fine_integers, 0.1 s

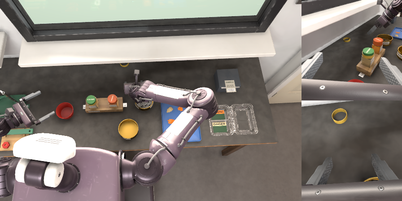R 561 -171 95, 63 11 -77, 7 -99 -9, 75. L 421 237 222, 58 -78 -25, -81 -56 -15, 110. Base. Camera -5 -229 1309, 36 -2 -93, -5 -100 0
56149,-17149,9530,-28606,-603,-10152,7496,42120,23676,22157,18609,-11246,15605,11000,0,0,0

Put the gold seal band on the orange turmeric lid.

59794,-15268,5504,-27748,-2135,-11512,7496,42145,23646,22178,18598,-11256,15619,11000,-5,-7,0
